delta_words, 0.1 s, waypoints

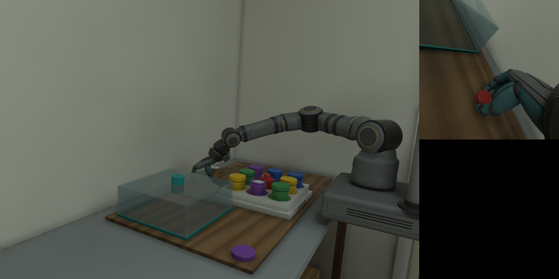R -18 395 1188, 0 100 0, -100 0 9, 29, tips 13 16 104, 17 58 106, 4 57 106. Base. Camera 420, 1 18 98, 100 -4 0

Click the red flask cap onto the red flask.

R right 1 up 9 tipaway 0 close 15t500503500i500498500m500501499 B501500500
